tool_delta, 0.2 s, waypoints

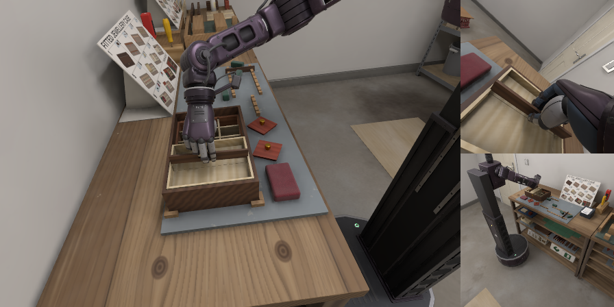R -72 358 384, -2 100 -3, -1 -3 -100, 2, tips 12 30 104, 20 44 106, 5 46 105, -8 34 51, -18 34 47. Base. Camera 1319, -5 68 73, 100 7 0

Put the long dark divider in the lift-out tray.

R499504502499502497498t501505499i499497499m500498499r500500500l500500500 B500500500
